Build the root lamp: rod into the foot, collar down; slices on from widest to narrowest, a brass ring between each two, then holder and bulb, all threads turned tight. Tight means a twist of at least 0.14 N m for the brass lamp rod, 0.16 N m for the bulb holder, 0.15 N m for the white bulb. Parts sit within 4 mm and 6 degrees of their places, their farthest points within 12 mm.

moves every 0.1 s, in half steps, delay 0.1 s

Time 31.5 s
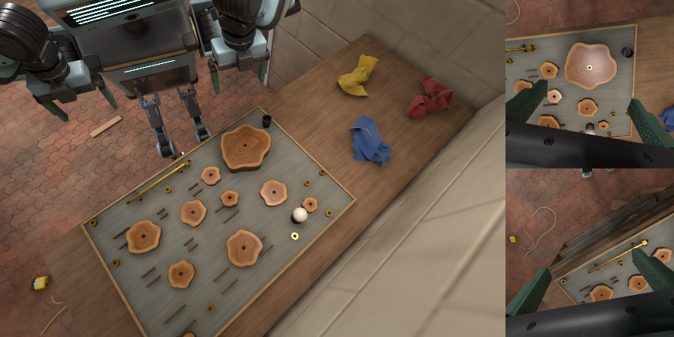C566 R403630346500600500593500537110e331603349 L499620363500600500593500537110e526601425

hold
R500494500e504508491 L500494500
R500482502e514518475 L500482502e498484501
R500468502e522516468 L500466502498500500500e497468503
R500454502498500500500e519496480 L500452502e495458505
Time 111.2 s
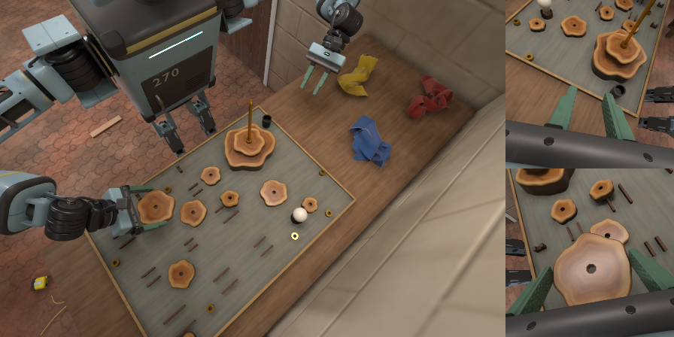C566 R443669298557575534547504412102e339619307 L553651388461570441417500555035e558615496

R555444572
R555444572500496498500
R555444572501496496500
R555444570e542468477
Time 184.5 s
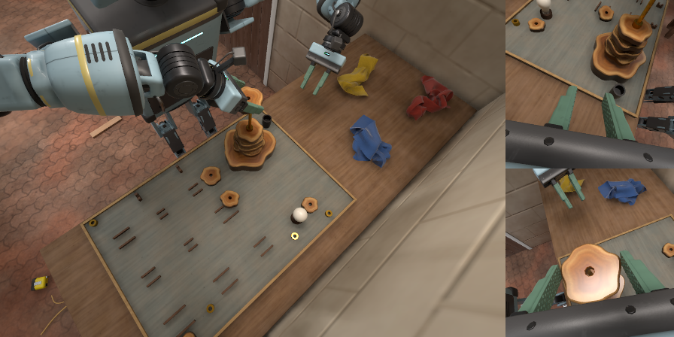C566 R507620356560571537552500415080e402567310 L553650388460570441417500556035e558614496

R503516507
R500506500
hold
R500500500
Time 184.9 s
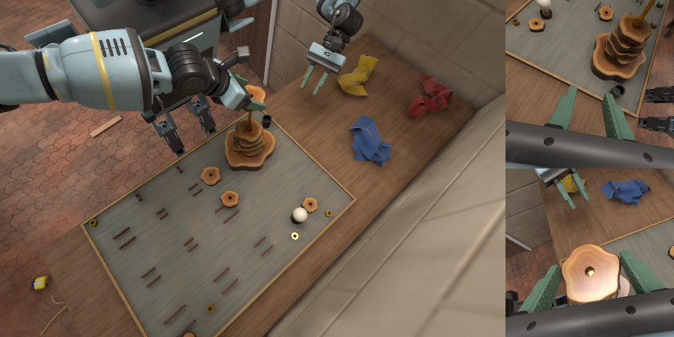C566 R508623358560571537552500415080e404566312 L553650388460570441417500556035e558614496

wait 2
R500502500
hold
R500506500
R500512500
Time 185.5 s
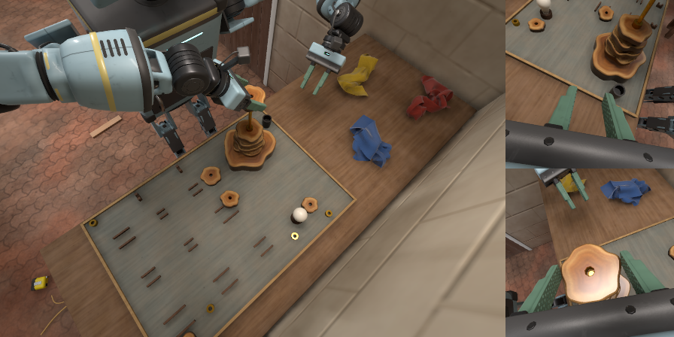C566 R508624358560571537552500415080e404566312 L553650388461570441417500555035e558614496

R500510500
R500506500
hold
hold
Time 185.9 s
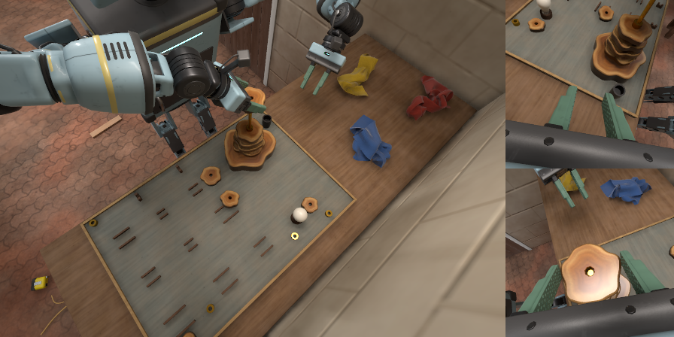C566 R508625358560571537552500415080e405567311 L553650388461570441417500555035e558614496

hold
R500502500
R500504500
R500512500
R500516500e507498504
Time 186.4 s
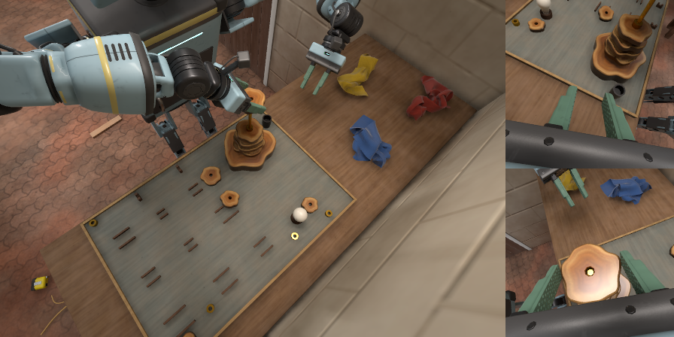C566 R508626358560571537552500415080e405567311 L553650388461570441417500555035e558614496

R500510500
R500502500
hold
hold
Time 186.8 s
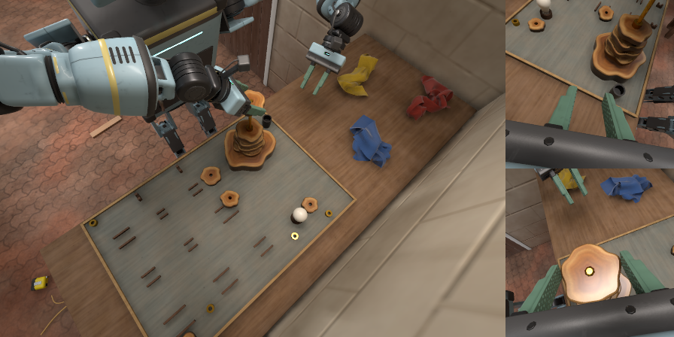C566 R508628358560571537552500415080e406566312 L553650388460570441417500556035e558613496

R500516500
R500534500
R500550500
R500562500
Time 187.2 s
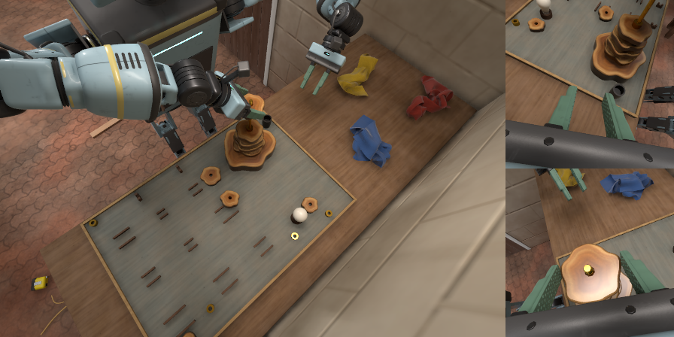C566 R508633358560571537552500415080e407567311 L553650388461570441417500556035e558613496

R500570500
R500570500
R498564500
R498552500
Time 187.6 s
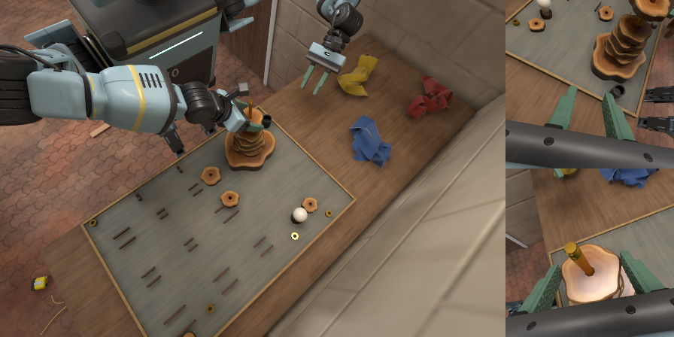C566 R508649359560571537552500415080e413569312 L553650388461570441417500555035e558613496

R500536500
R500524500
hold
hold
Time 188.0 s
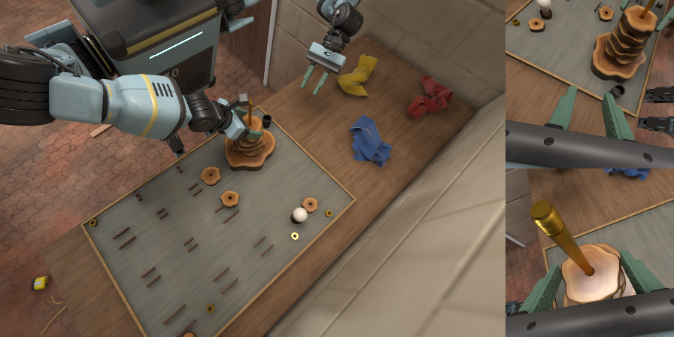C566 R508655358560571537552500415080e418570313 L553650388461570441417500555035e558613496

hold
R500504500500500500515
hold
hold
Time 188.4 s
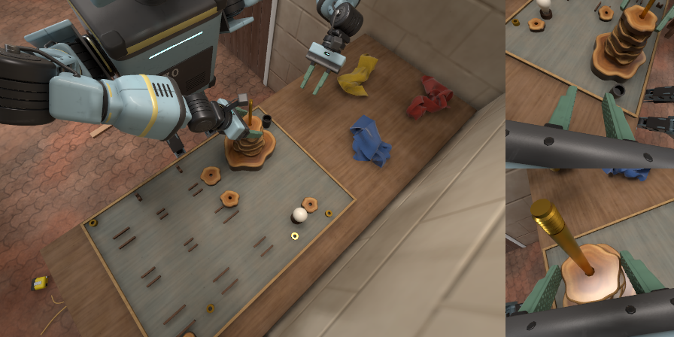C566 R508656358561570537552500415087e418570313 L553650388461570441417500555035e558613496

hold
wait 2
R496496499
R484480490
R471464477500502500500
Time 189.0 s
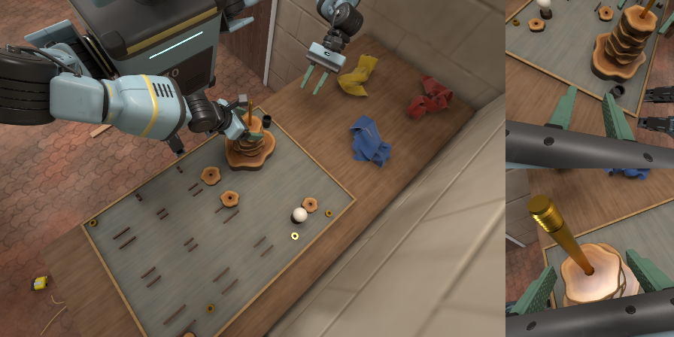C566 R507656358560571537552500415095e418570313 L553650388460570441417500556035e558613496

R470460452500512500500
R480468428500522500500
R499484407500526500500
R514498394500528500500
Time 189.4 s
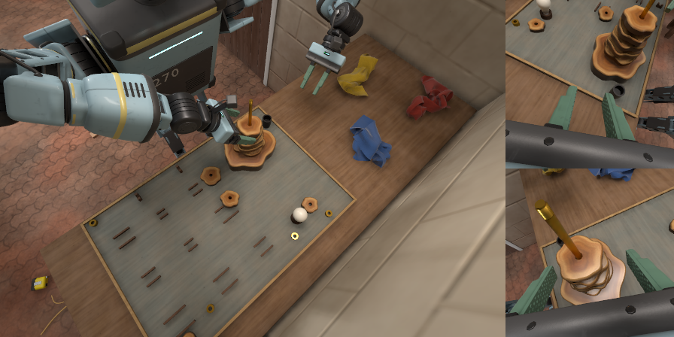C566 R502648348563571531545500411095e405568310 L553650388461570441417500556035e558613496

R522508390500528502500
R525510391500528500500
R533518395500530500500
R540528400498530500500
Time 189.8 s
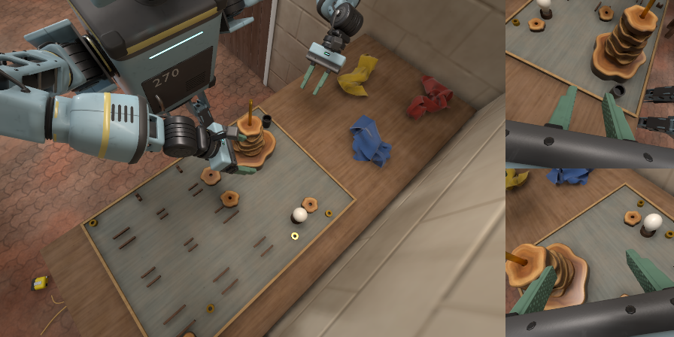C566 R506649325569571518525500403095e402571307 L553650388461570441417500555035e558613496

R550536409498528500500
R554546418500528500500
R555548433498526500500
R554546445498524500500e574522517
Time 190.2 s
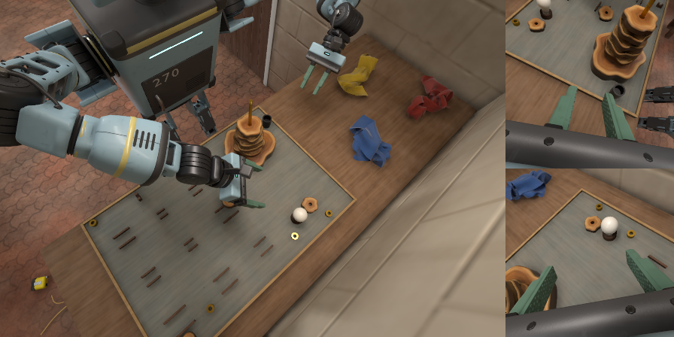C566 R516657304570571502503500400095e413575307 L553650388461570441417500555035e558613496

R552546453498522500500e566538507
R554552453500522500500e565548505
R556554452500524500500e568554510 Le498508500
R558554452498524500500e562564508
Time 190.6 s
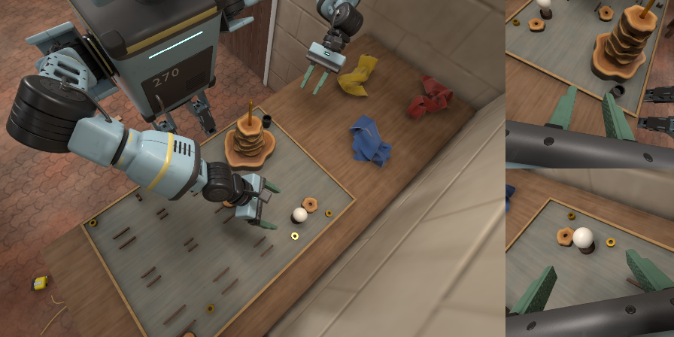C566 R527668292570571490486500401095e427583309 L553650388461570441417500556035e558614496

R558544454498522500500e549574501
R546544461500516500500e532580493
R533536471500510500500e518570492
R521512482e509536498
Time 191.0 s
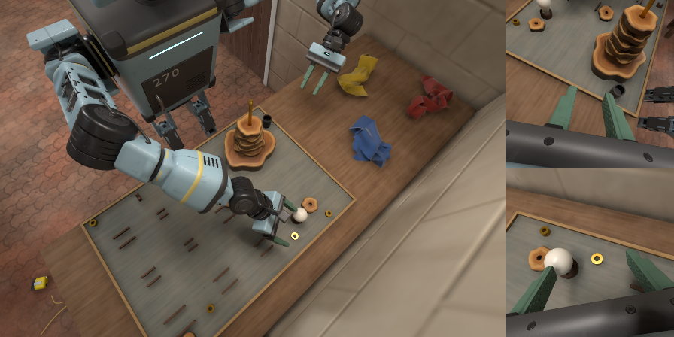C566 R539679283567572479471499404095e437600308 L553651388460570441417500555035e558614496

Re504516499
hold
hold
R511524496497502503460e510526502
